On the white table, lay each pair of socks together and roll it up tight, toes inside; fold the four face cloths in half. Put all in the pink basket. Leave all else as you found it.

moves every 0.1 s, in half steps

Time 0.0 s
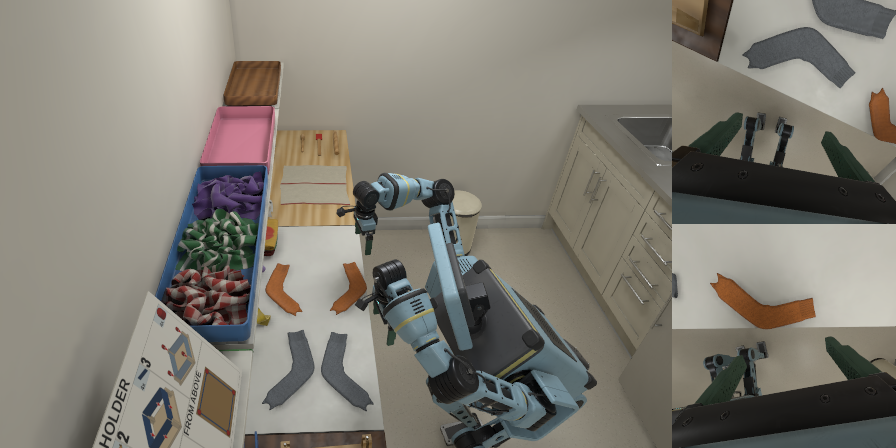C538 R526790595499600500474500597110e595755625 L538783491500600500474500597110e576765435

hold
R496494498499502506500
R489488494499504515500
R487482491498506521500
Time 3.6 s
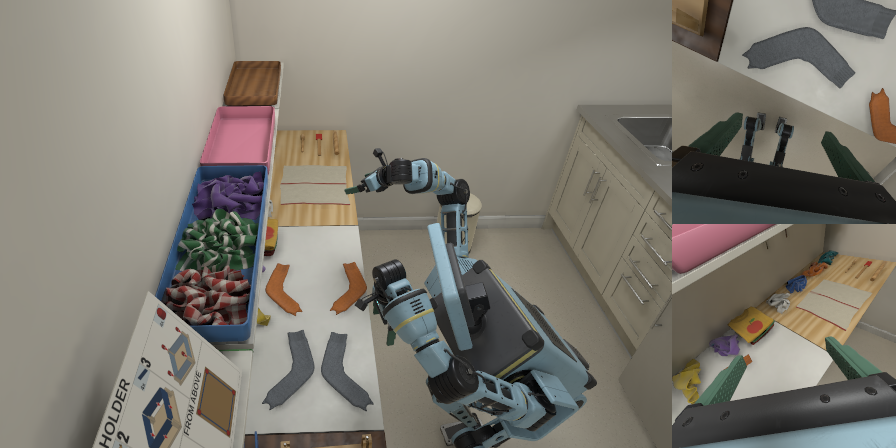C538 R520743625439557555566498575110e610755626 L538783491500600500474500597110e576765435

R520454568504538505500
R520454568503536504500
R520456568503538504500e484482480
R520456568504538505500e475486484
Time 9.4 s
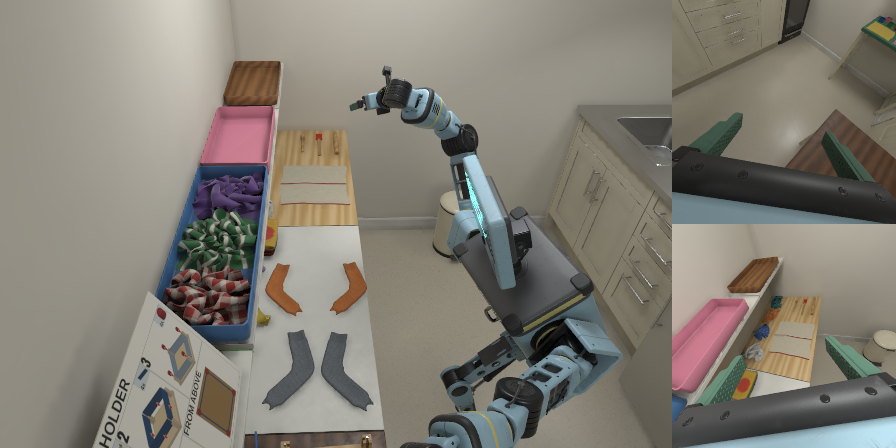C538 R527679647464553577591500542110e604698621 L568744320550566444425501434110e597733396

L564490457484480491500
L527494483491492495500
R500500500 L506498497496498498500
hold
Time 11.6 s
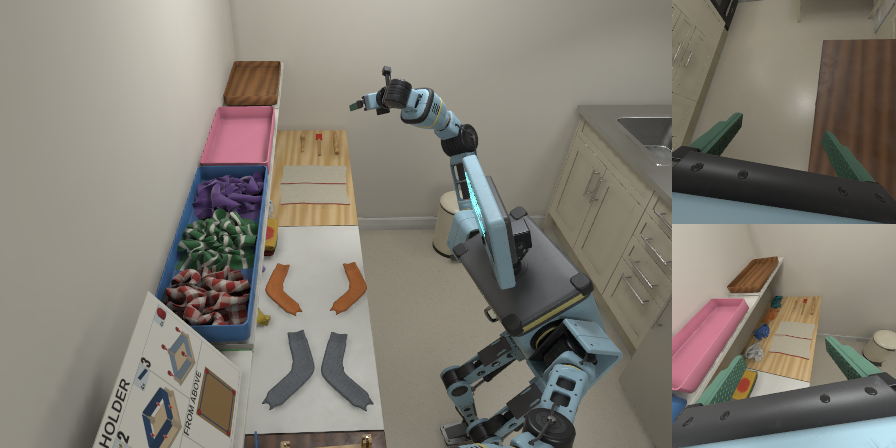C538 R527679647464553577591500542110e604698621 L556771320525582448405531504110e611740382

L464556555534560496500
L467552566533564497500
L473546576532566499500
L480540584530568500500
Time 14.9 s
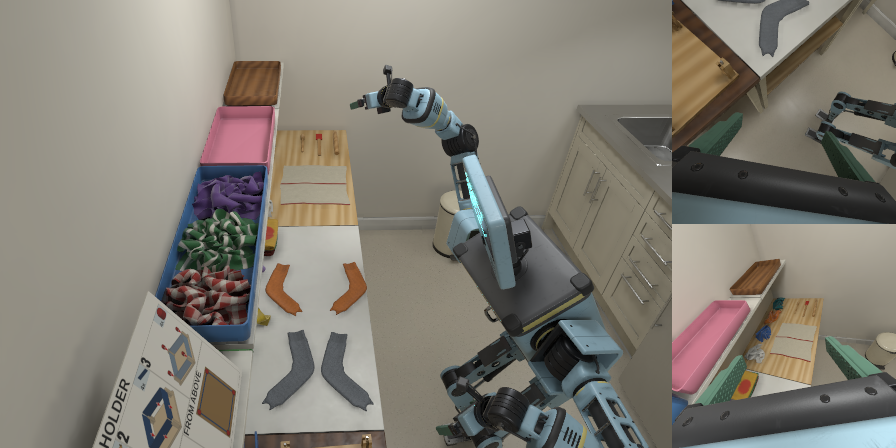C538 R527678649462551577590501544110e605698622 L578784420471587541582500558110e661758366

R504490522506496510500
R504484527507494513500
R505482532508492515500
R506480535510492519500e517530536
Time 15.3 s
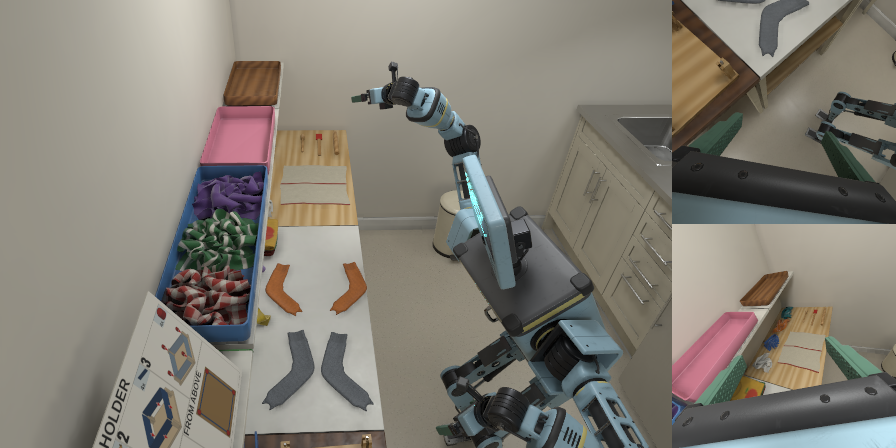C538 R528675655453542578587508548110e609702626 L578784420471586541582500558110e661758366

R508478536512490520500e517536541
R508474536515488522500e519538540
R511470535516488525500e519542540
R513466534517488527500e517548541
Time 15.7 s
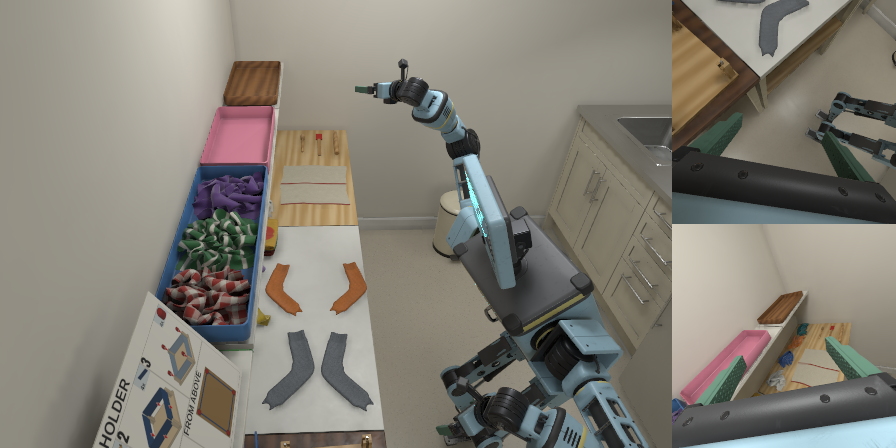C538 R530669663441525577580517557110e612710635 L578784420471586541582500558110e661758366

R517460532521486529500
R520458527523486533500
R526454519526486537500
R531450510528488537500
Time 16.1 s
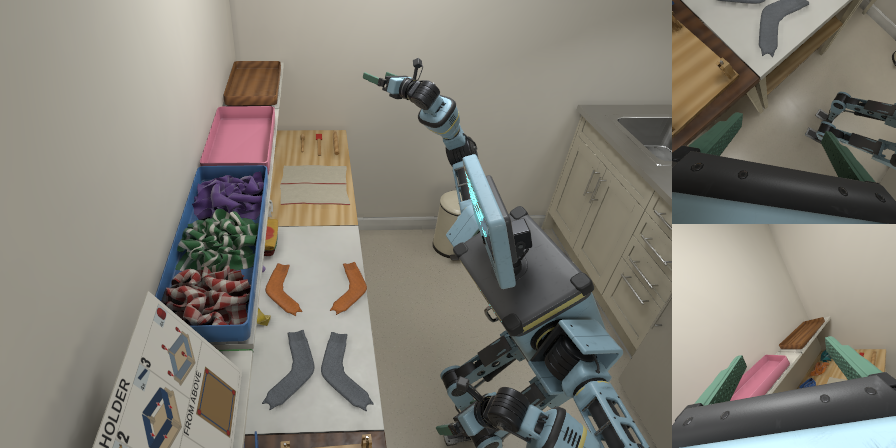C538 R534661668431499572570524567110e615722644 L578784420471586541582500558110e662758366

R532450499529486538500
R512468477528478540500
R452516442518462530500e462584525
R370586401501444507500e456572515
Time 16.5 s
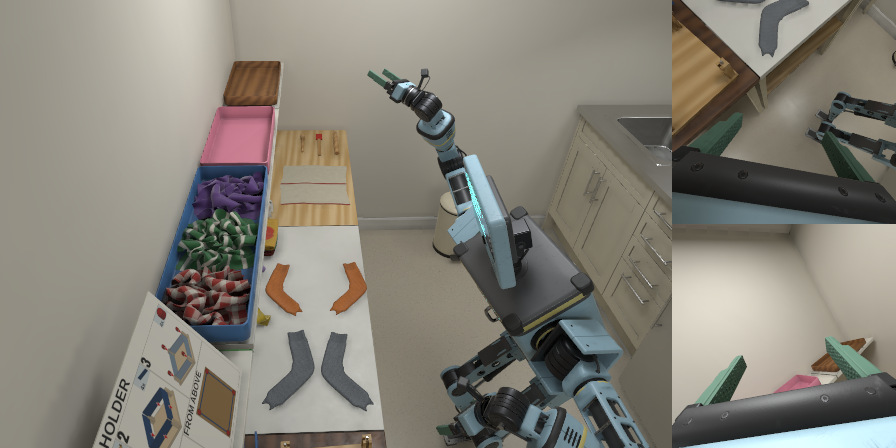C538 R530658659421467551544527585110e611739650 L578784420471587541582500558110e662758366

R323648369483432484500e452556506
R323686353469430470500e452550501
R349708346457432461500e455548499
R383712351446438457500e462546498
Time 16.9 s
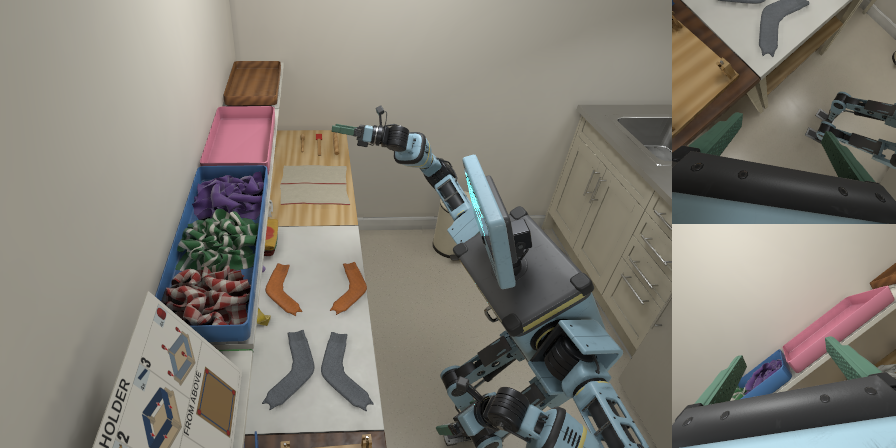C538 R495698626401495509506545589110e600751651 L578784420471587541582500558110e661758366

R418698365436448454500e462546495
R446672385427460450500e459548492
R468646399424470448500e457542486 Le502498501
R480624401430474444500
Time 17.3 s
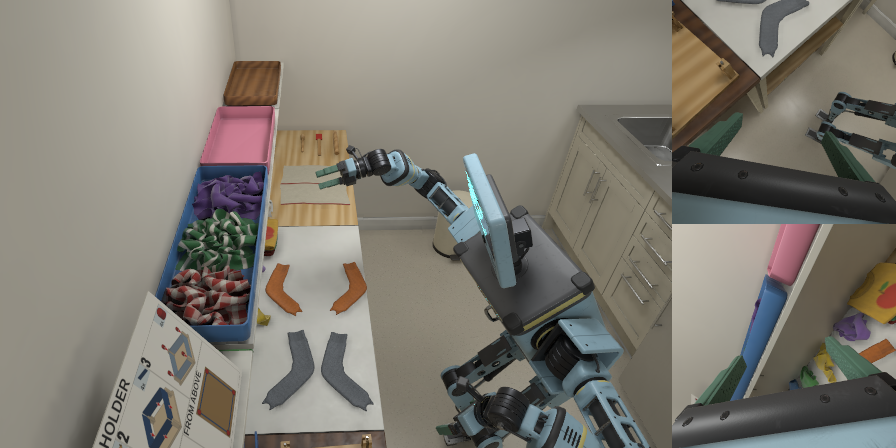C538 R485733601407526475508583555110e592761649 L578784420471587541582500558110e662757366

R489608390445474446500e437544473
R495598370467468451500e441516471
R508588350489460458500e430510460
R519578338508452468500e419514448
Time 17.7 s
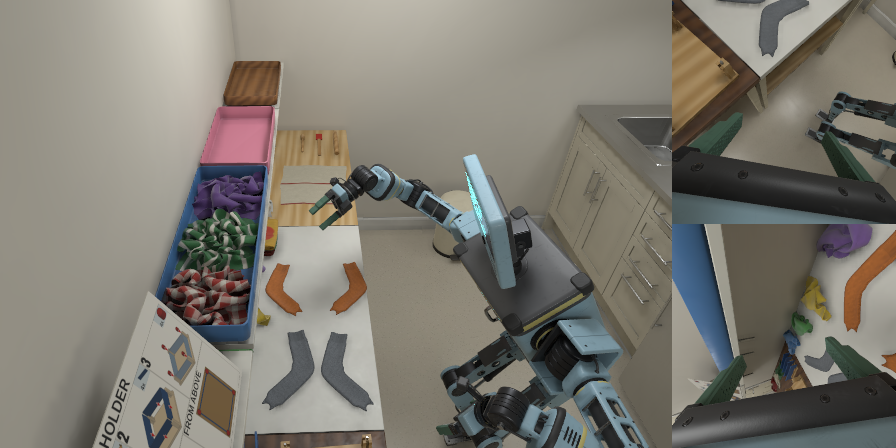C538 R485753571430548447525586545110e577768642 L578784420471587541582500558110e661758366

R533570336521446477500e418508440
R548560338526442485500e421498435
R559550348529442488500e426486431
R569544358532440492500e431478426
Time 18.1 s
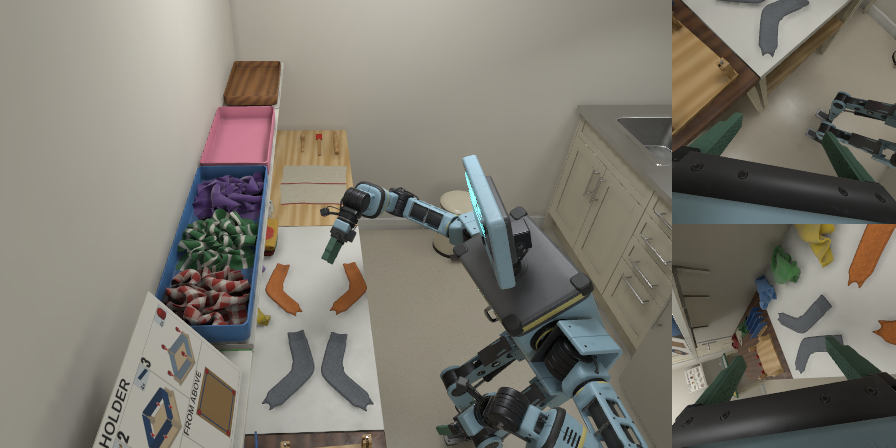C538 R496765536462567436509571569110e560767627 L578784420471587541582500558110e661758366

R576538375532442495500e442470430
R578534392534444496500e447464426
R578530410535448498500e455458428
R576530425534452500500e463458430
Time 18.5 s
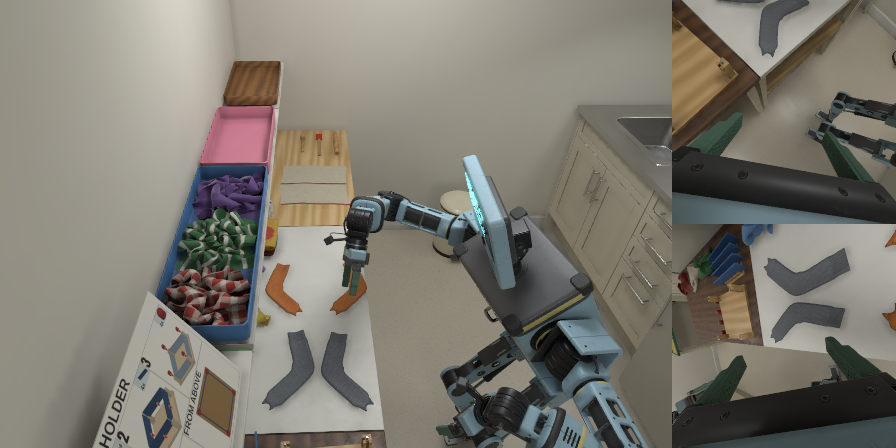C538 R514773514487584446478550584110e549760611 L578784420471587541582500558110e661758366

R571526440534454500500e470454434 Le500498500
R565524455533458502500e475452437
R558524468533462502500e483454439
R552520476532466504500e489452444
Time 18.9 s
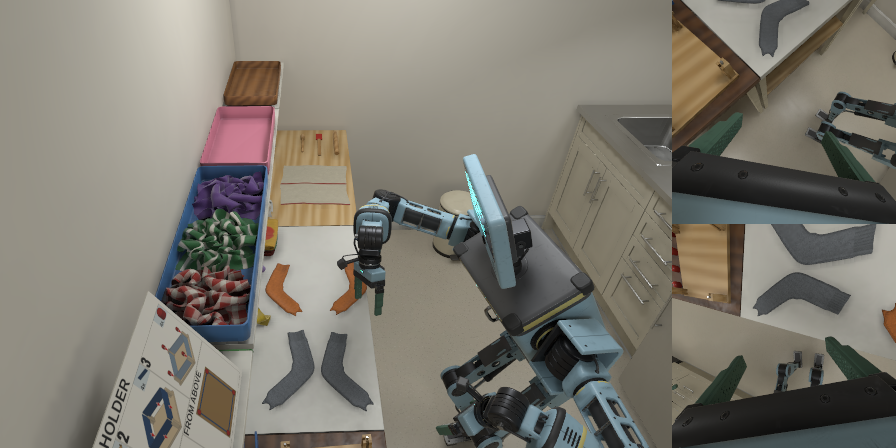C538 R527778505499595468452528583110e543750598 L578784420471587541582500558110e661758366

R545516483530470503500e493456449 Le499498502
R539514491529474502500e496460452
R530510495524476502500e499462459
R525512500521480502500e501472469
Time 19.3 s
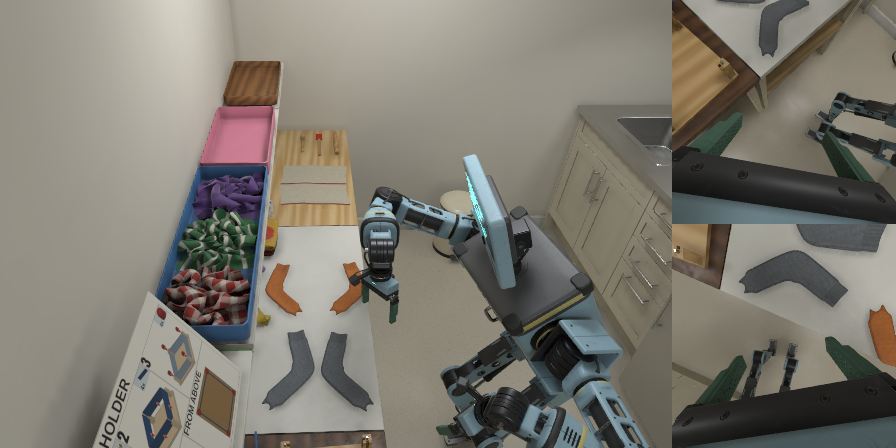C538 R535781504501599488436510576110e543741587 L578784420471587541582500558110e661758366

R521508500519484503500e502476471
R515506501517488502500e502480476
R511502501512490502500e501484480
R508502502507494499500e502488488
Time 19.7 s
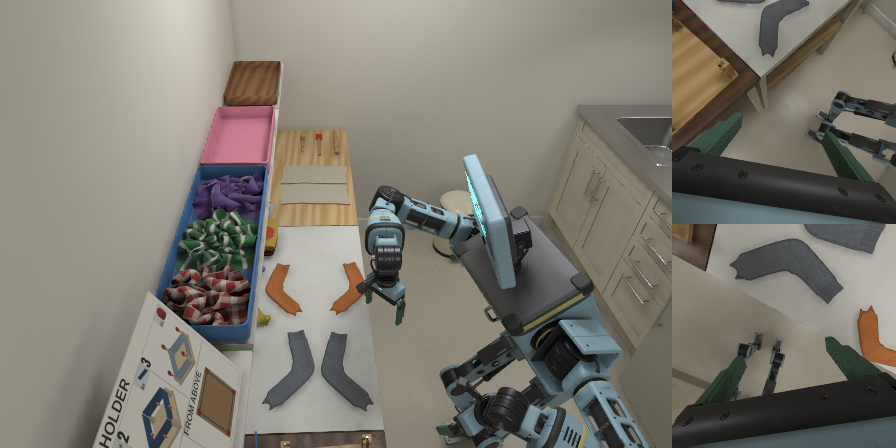C538 R538782504500600499430501571110e543736582 L578784420471587541582500558110e661758366

R504502500504498500500
hold
hold
hold
B501499499
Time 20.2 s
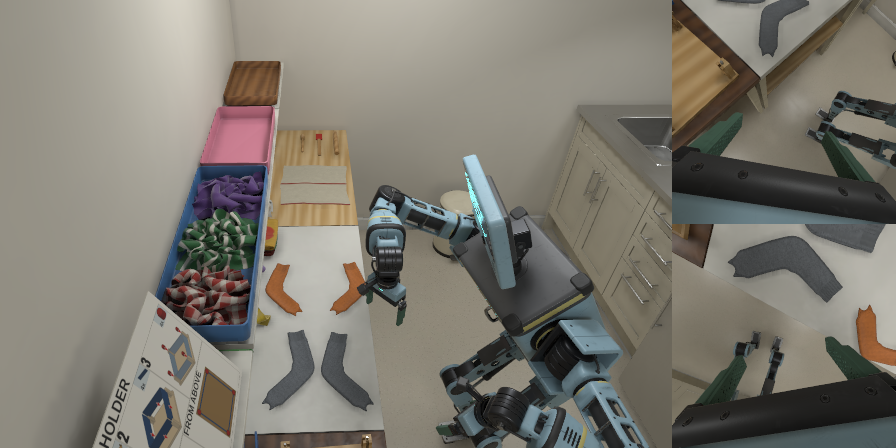C538 R539782504500600500429500571110e543735581 L578784420471587541582500558110e661758366

B503495498
B506490495
B509485492
B511480490
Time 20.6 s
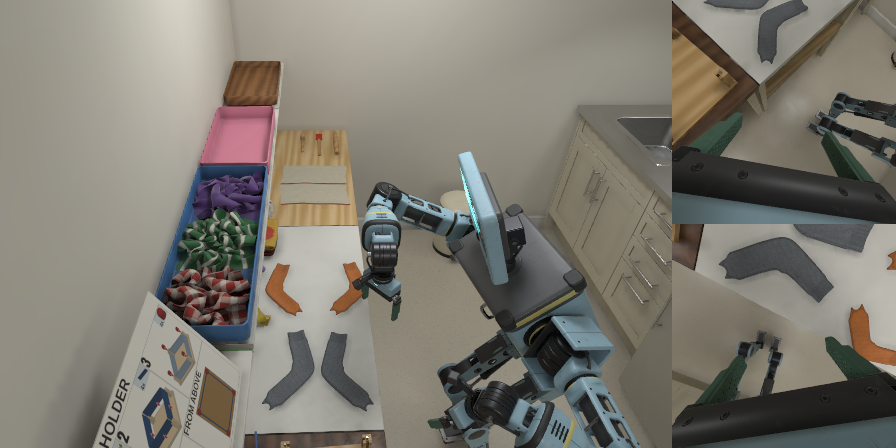C538 R534782510500600500431500572110e541735586 L572784425472586541583500556110e656758369

B514476488
B516473486
B518470485
B519467484
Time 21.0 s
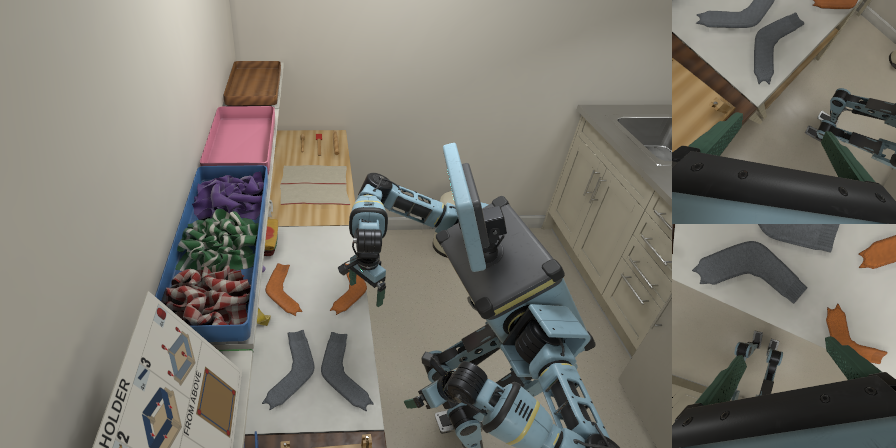C538 R524782525500600500434500575110e535735600 L559784439473586543585500553110e641758379

B521464482
B521463481
B522463481
B522463481
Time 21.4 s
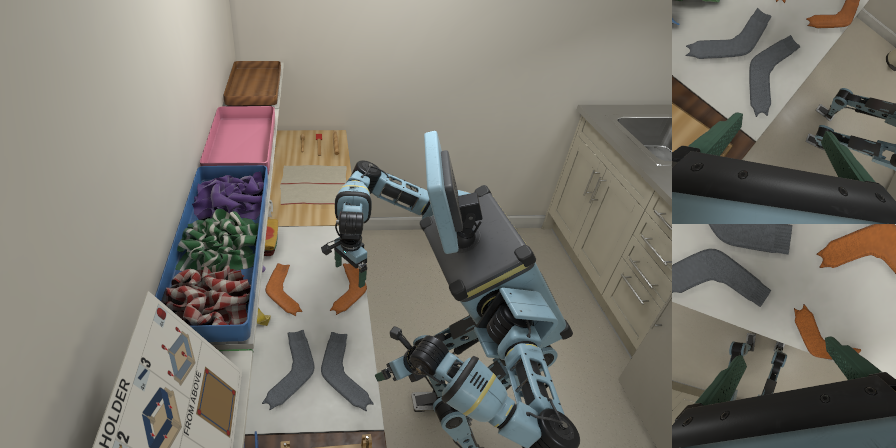C538 R512782546500600500438500579110e527735620 L541784458476587544588500548110e620758393

B521463482
B521464482
B520467483
B518469484
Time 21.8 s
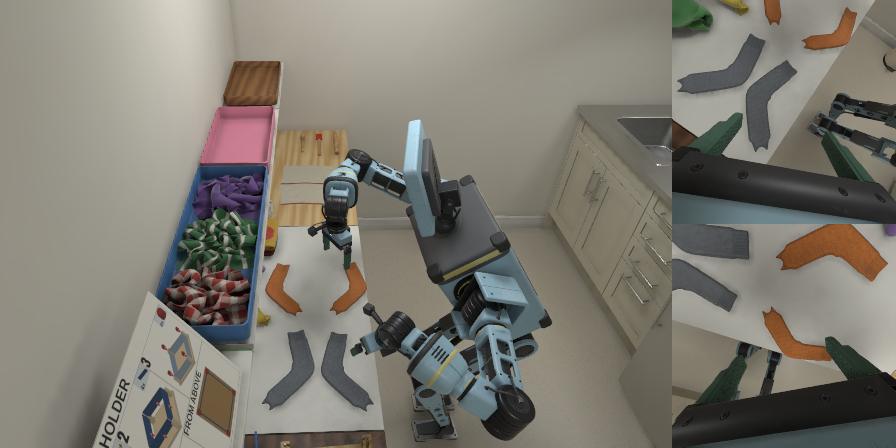C538 R501782566500600500443500582110e520735639 L526784477478587545590500543110e601758408

R501500498 B516472486
B514476488
B512480490
B509484492
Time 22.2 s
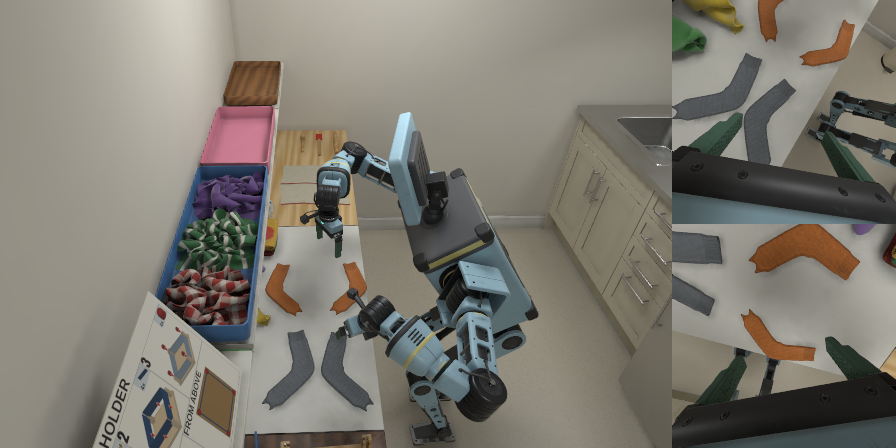C538 R495782580500600500445500584110e516735654 L516784490480587546592500540110e588758419

B506489494
B503495497
hold
hold
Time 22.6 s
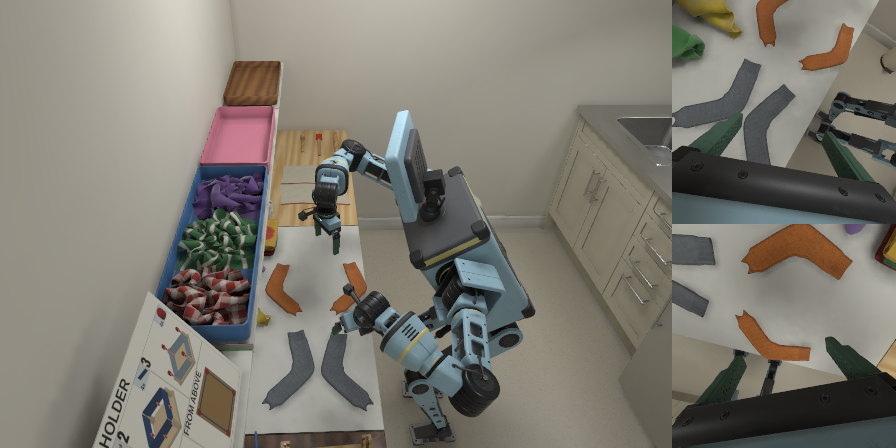C538 R494782583500600500446500584110e515735658 L515784492480587546592500539110e585758422

hold
hold
hold
hold
hold
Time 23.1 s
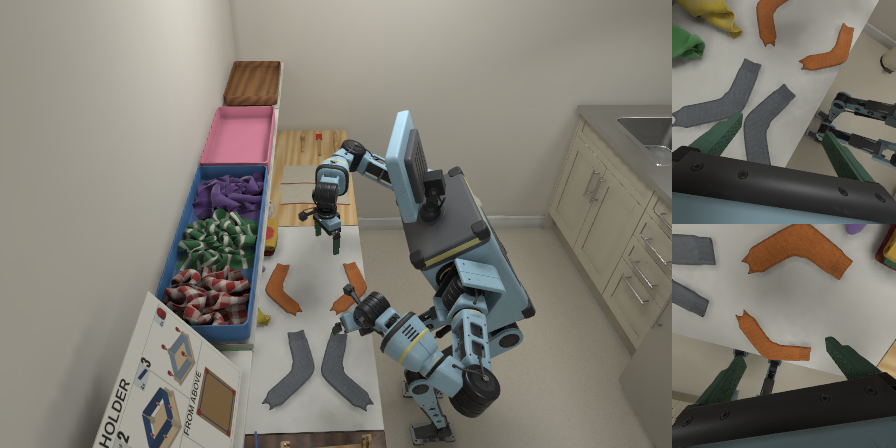C538 R494782583500600500446500584110e515735657 L515784492480587546592500539110e585758422

R490512493500500500495
R480524482500500500487
R469538472500502500500
R463546467500502500492
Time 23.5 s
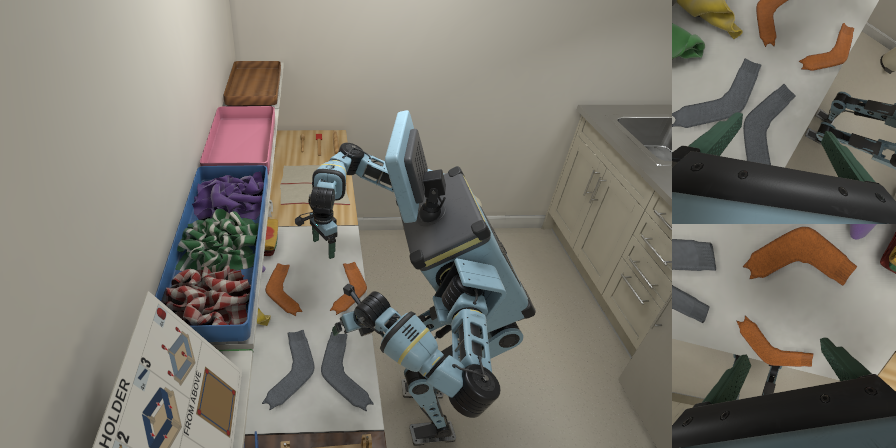C538 R490787579500600500446500584097e513738653 L515784492480587546592500539110e585758422

R460550465
R460550465500502500492
R461550463
R461550463499502502492e486524454
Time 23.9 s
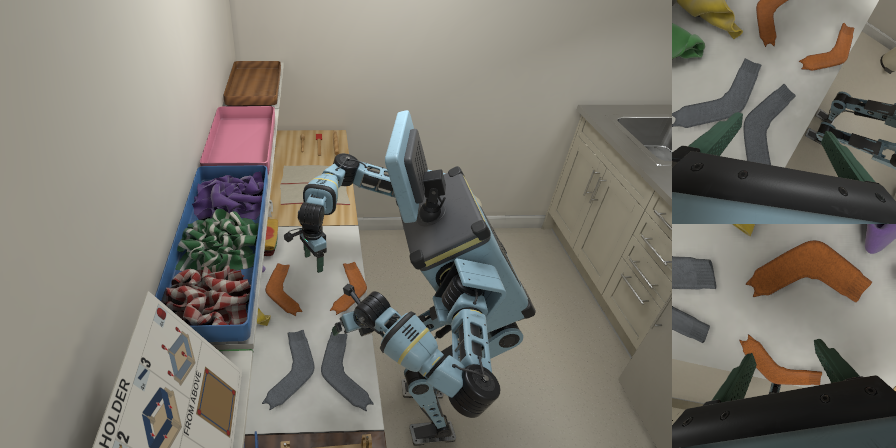C538 R482796573500600501447500585081e509745644 L515784492480587546592500539110e585758422

R460548465e490520456
R460548465499502502491
R462550466
R463550464500500500494
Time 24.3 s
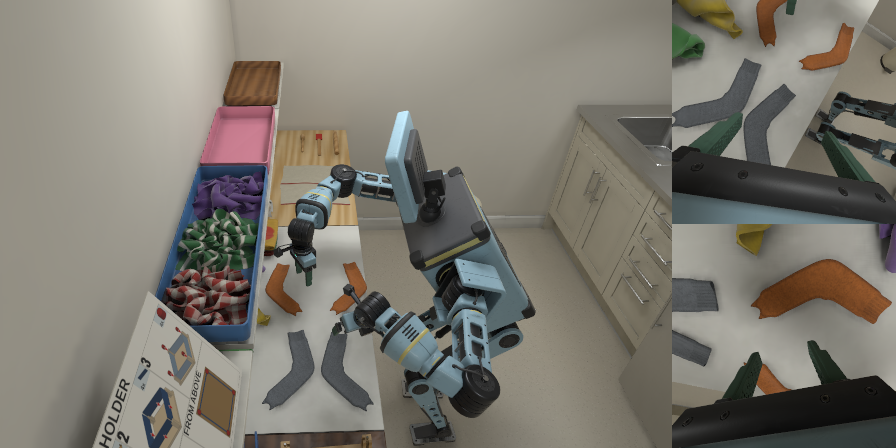C538 R473808564500600500448500586064e507750634 L515784492480587546592500539110e585758422

R466554466
R471558469500502500494
R475562471
R478560473
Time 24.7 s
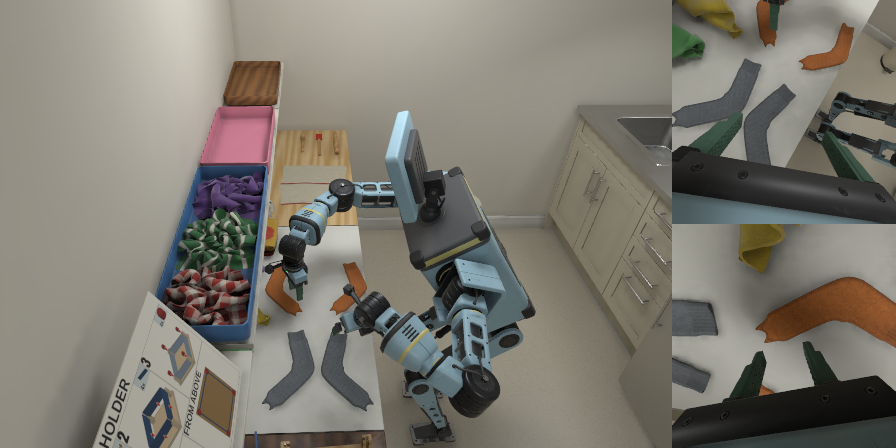C538 R466821557501600501449500586052e506759622 L515784492480587546592500539110e585758422

R485548478499500502500
R491534486e502514479
R497518494
R499504497499500502497
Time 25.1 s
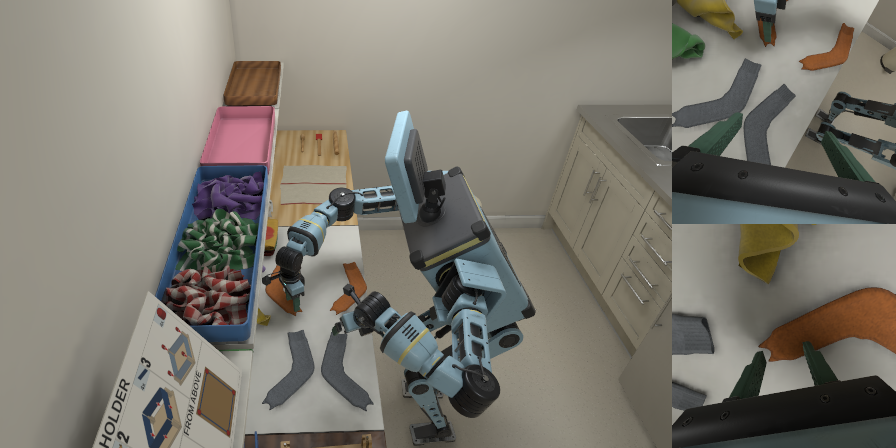C538 R464829553500600500449500586052e507763617 L515784492480587546592500539110e585758422

R500500500500500500497
hold
hold
hold
R500502500
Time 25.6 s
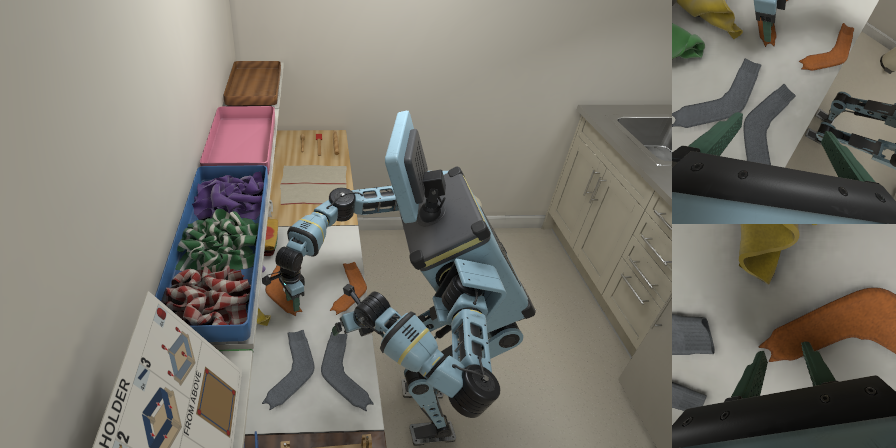C538 R464829553500600500449500586049e507763617 L515784492480587546592500539110e585758422

R499506502
R498510504
R497510505
R498510504
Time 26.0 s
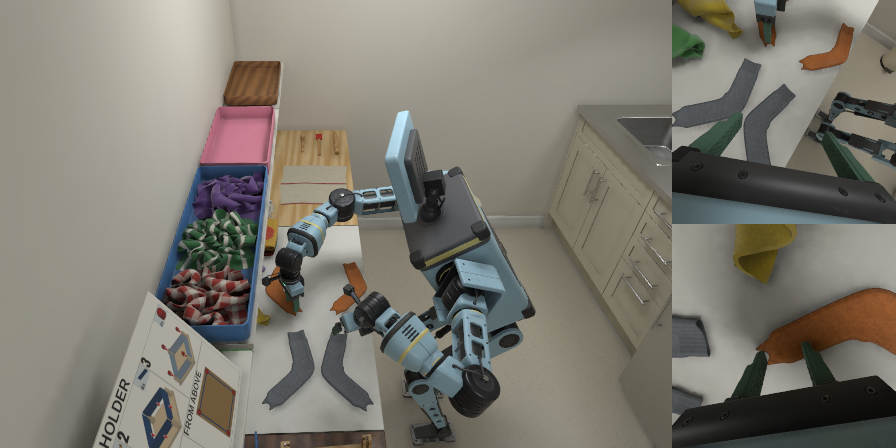C538 R464830554500600500449500586049e507764617 L515784492480587546592500539110e585758422

R501512503
R502512501
R499512502
R500512500
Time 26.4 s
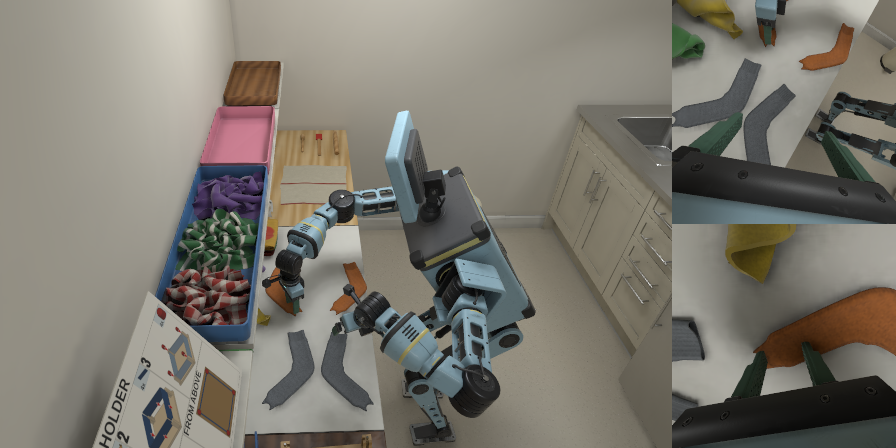C538 R464833554500600500449500586049e507766617 L515784492480587546592500539110e585758422

R500512500
R500510500
R500500500
hold
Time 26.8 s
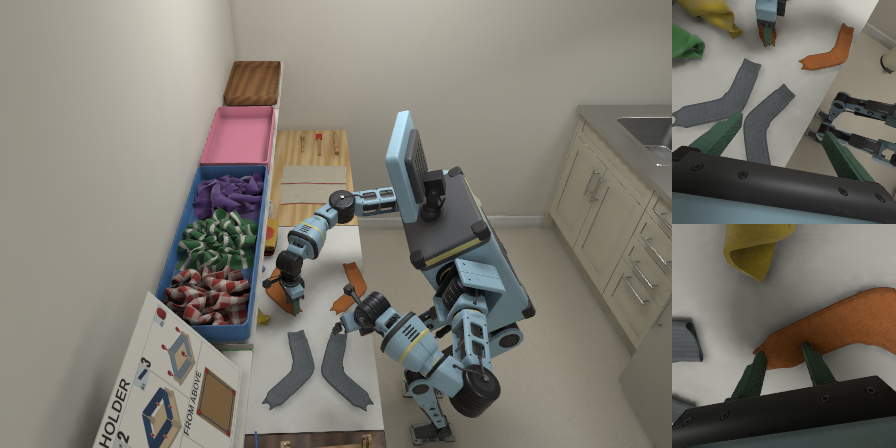C538 R464833554500600501449499586049e507766617 L515784492480587546592500539110e585758422

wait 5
R500504500
hold
R500506500
R500506500498500499493
hold
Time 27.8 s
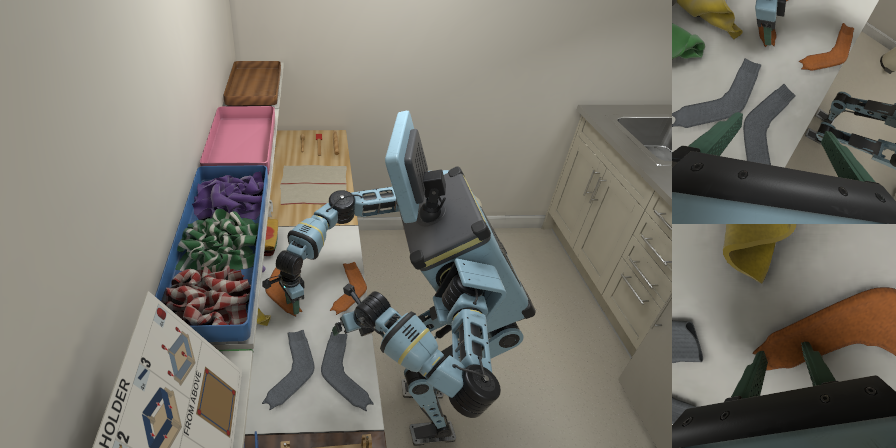C538 R464834554500600500449500586049e507766617 L515784492480587546592500539110e585758422

hold
R501506498500500500500
R501508498500500500494
hold
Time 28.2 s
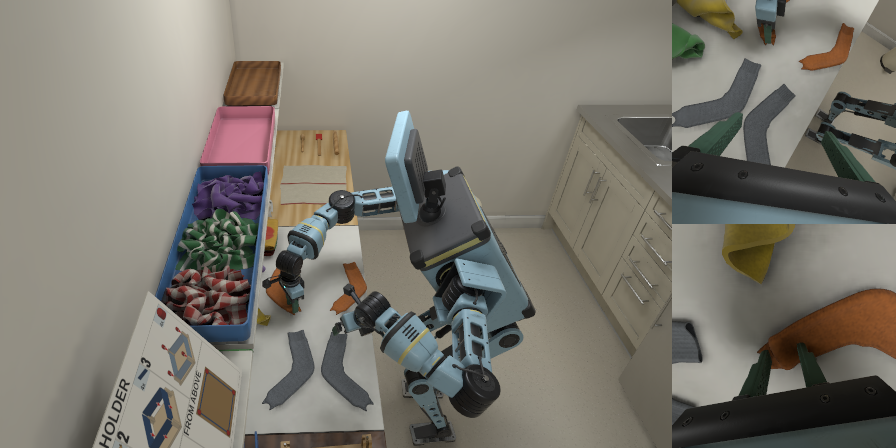C538 R463834554499600500449499586036e507766617 L515784492480587546592500539110e585758422

R501506498
hold
R501506498498500499493
hold
hold
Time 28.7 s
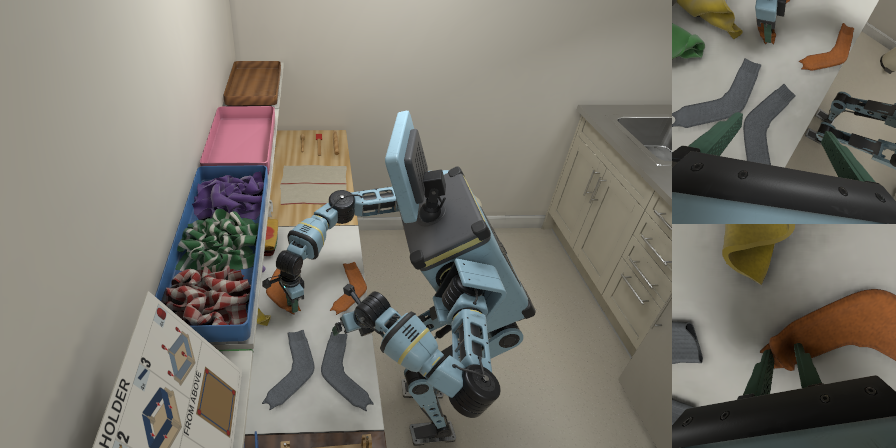C538 R463834554499600500449499586030e507766617 L515784492480587546592500539110e585758422

hold
R503508499499500497494
hold
R503506499
hold
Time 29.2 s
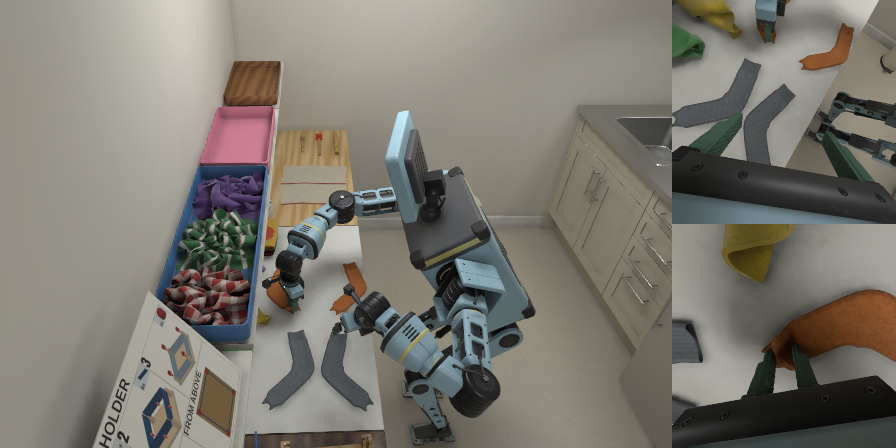C538 R463834554500600500449500586024e507766617 L515784492480587546592500539110e585758422

R501508498500498500493
hold
R503506499498500499500
hold
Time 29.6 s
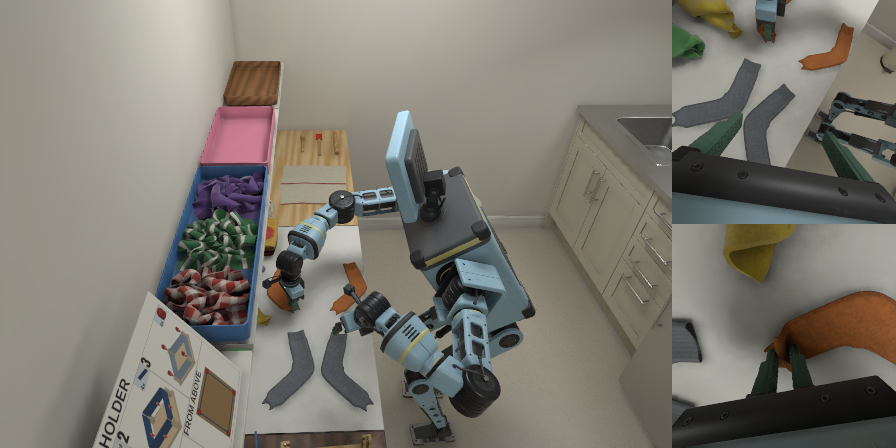C538 R463834554499600500449499586017e507766618 L515784492480587546592500539110e585758422

R501506498499500497494
hold
hold
R503508499500500500500
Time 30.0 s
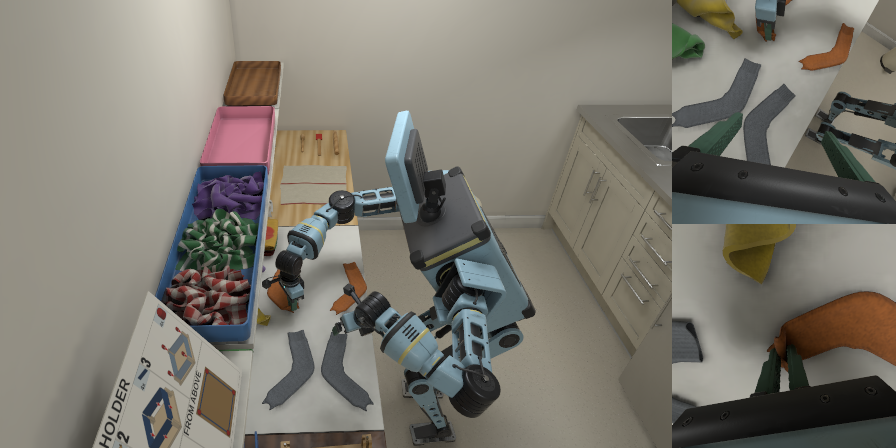C538 R463834554500600500449500586011e507767617 L515784492480587546592500539110e585758422

R503508499500500500496
hold
R500506500
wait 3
R501508498
hold
hold
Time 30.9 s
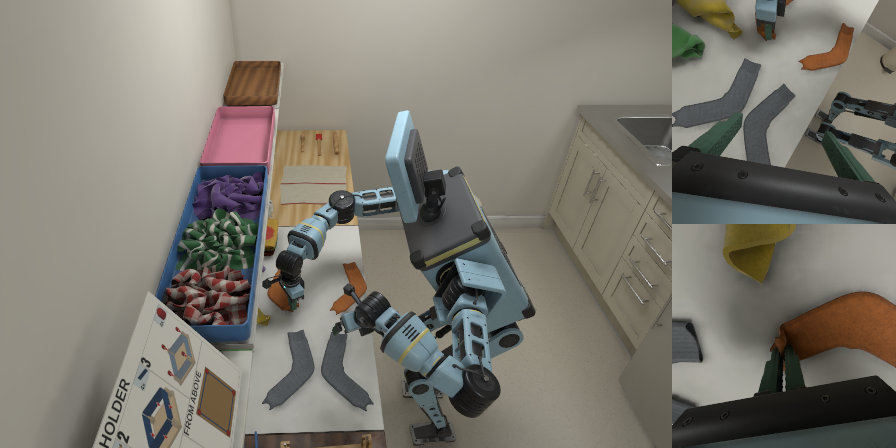C538 R463834554500600500449500586006e507767617 L515784492480587546592500539110e585758422

hold
R501506498
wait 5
R500508500
hold
hold
hold
R501506498
hold
hold
hold
hold
R502508501
hold
hold
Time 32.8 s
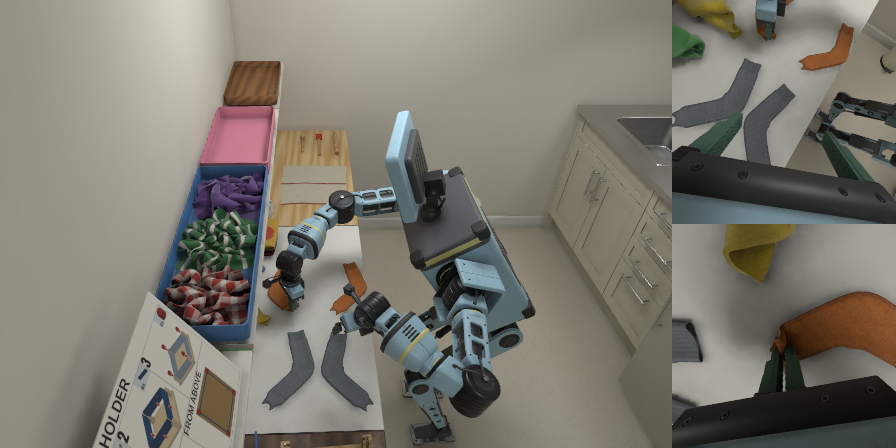C538 R463834554500600500449500586006e507767618 L515784492480587546592500539110e585758422

R501506498
hold
hold
R502508501
hold
R500506500498500499495
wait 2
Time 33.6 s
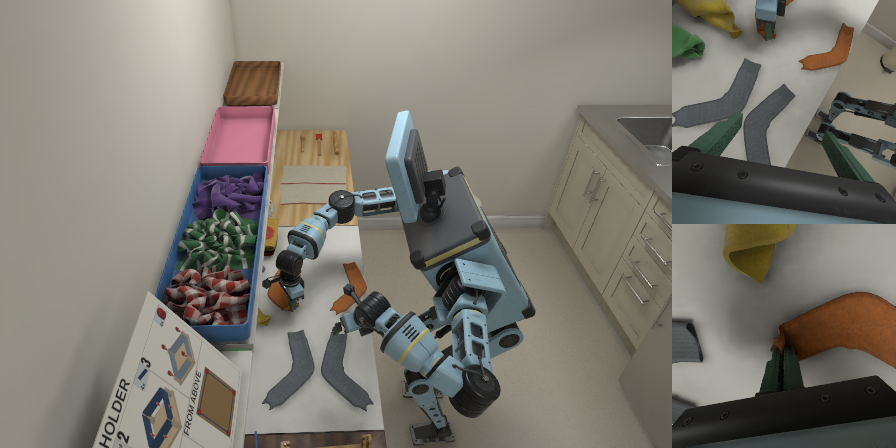C538 R463834554500600500449500586004e507767618 L515784492480587546592500539110e585758422

R503508499
hold
hold
R500508500501500498500
hold
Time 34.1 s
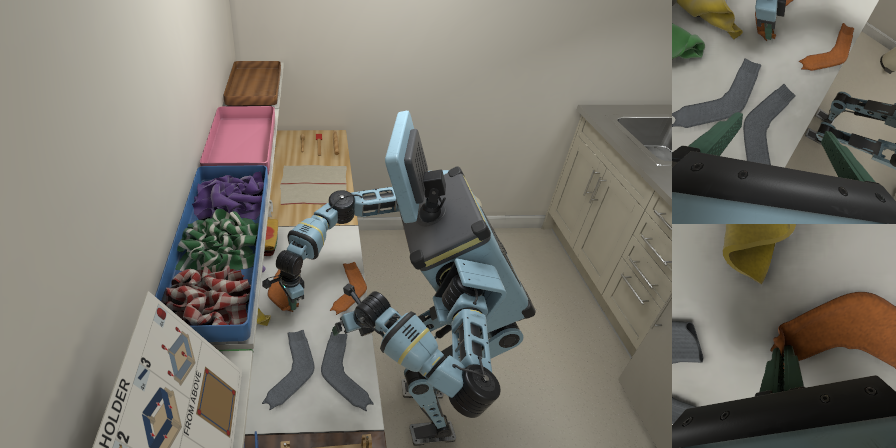C538 R463834554500600500449500586004e507767618 L515784492480587546592500539110e585758422

hold
R506490506
R514478512
R522460519
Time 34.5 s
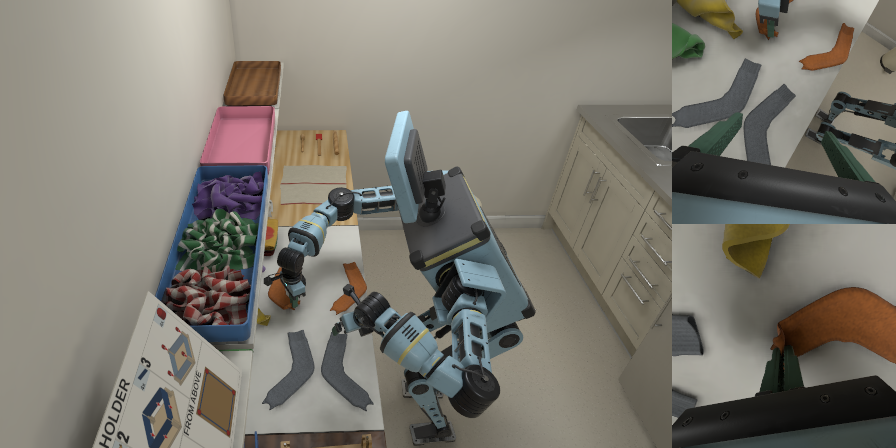C538 R465831556500600500449500586004e506765620 L514784492480587546592500539110e585758422

R526448523
R526442528
R527444530
R526446532e503460545
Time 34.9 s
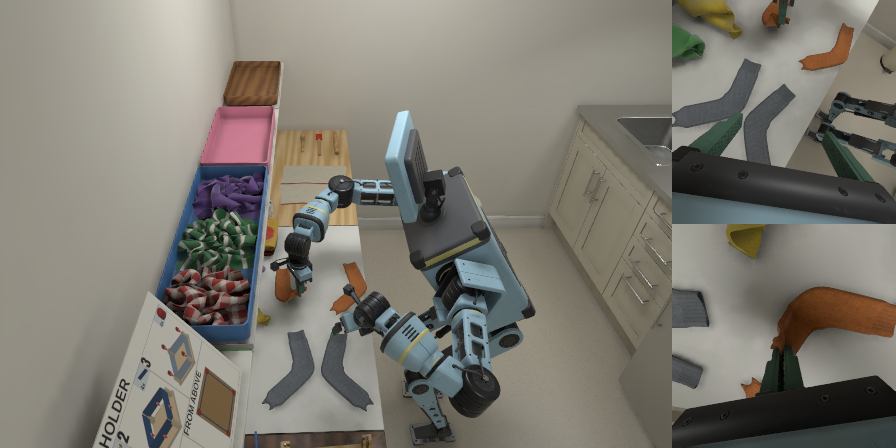C538 R471819562500600500449500586004e506758630 L515784492480586546592500539110e585758422

R524446536501498498500
R524446536
R524448536
R524448536
